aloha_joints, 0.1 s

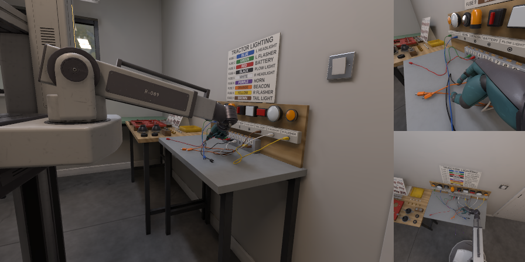R joints -18 76 74 59 -65 -37, 537 352 872, -46 49 -74, 68 73 7, 10, tips 15 27 122, 15 68 123, 6 37 87, -9 32 78, -18 32 70. Torso joints 634. Base. Camera 258 -610 1074, 21 96 -17, 98 -21 2
[-0.309, 1.332, 0.074, 1.036, -1.143, -0.653, 0.11, 0.015, 0.027, 0.122, 0.015, 0.068, 0.123, 0.006, 0.037, 0.087, -0.009, 0.032, 0.078, -0.018, 0.032, 0.070, 0.634, 0.000, 0.000, 0.000]

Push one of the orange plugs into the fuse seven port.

[-0.338, 1.324, 0.093, 1.039, -1.244, -0.749, 0.11, 0.015, 0.027, 0.122, 0.015, 0.068, 0.123, 0.006, 0.036, 0.086, -0.009, 0.031, 0.078, -0.018, 0.032, 0.070, 0.634, 0.000, 0.000, 0.000]
